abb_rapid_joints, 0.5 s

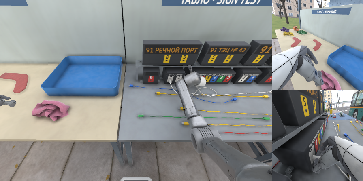R joints 33 13 1 68 -29 -71 112, 783 -446 856, 63 -1 -78, -2 -100 0, 1, tips 18 38 121, 19 62 123, 7 48 68, -11 47 60. L joints -41 73 27 137 29 -59 119, 451 559 1042, 58 -27 -77, -42 -91 0, 15, tips 16 -29 122, 18 -73 124, 7 -47 80, -11 -43 72. Torso joints 735. Base. Head 0 46. Camera 131 1 1435, 70 0 -72, 0 -100 0
T_ROB_R: MoveAbsJ [33.3,13.3,0.9,68.0,-29.3,-70.8,111.9], vmax, fine, tool0;
T_ROB_R: g_MoveTo 0.9;
T_ROB_R: Set_thumb [17.7,37.9,120.9];
T_ROB_R: Set_index [19.3,61.6,122.6];
T_ROB_R: Set_middle [7.2,48.4,68.0];
T_ROB_R: Set_ring [-10.8,46.9,60.2];
T_ROB_L: MoveAbsJ [-40.6,72.7,26.9,137.0,28.8,-59.2,119.0], vmax, fine, tool0;
T_ROB_L: g_MoveTo 14.6;
T_ROB_L: Set_thumb [16.1,-29.0,122.2];
T_ROB_L: Set_index [17.9,-72.6,124.1];
T_ROB_L: Set_middle [6.5,-47.0,80.0];
T_ROB_L: Set_ring [-10.7,-43.2,71.5];
Set_torso [734.8];
Set_base [0.0,0.0,0.0];
Set_head [-0.1,45.9];

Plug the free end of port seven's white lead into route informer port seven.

T_ROB_R: MoveAbsJ [28.0,12.9,2.0,85.5,-27.9,-80.5,104.2], vmax, fine, tool0;
T_ROB_R: g_MoveTo 4.7;
T_ROB_R: Set_thumb [17.1,33.6,121.4];
T_ROB_R: Set_index [18.6,66.0,123.1];
T_ROB_R: Set_middle [7.2,47.9,71.5];
T_ROB_R: Set_ring [-10.8,45.9,62.7];
T_ROB_L: MoveAbsJ [-41.0,72.5,27.4,137.3,28.9,-59.3,118.8], vmax, fine, tool0;
T_ROB_L: g_MoveTo 14.5;
T_ROB_L: Set_thumb [16.3,-29.0,122.2];
T_ROB_L: Set_index [17.9,-72.6,124.0];
T_ROB_L: Set_middle [6.2,-47.2,80.1];
T_ROB_L: Set_ring [-10.9,-43.8,71.1];
Set_base [0.5,0.0,0.1];
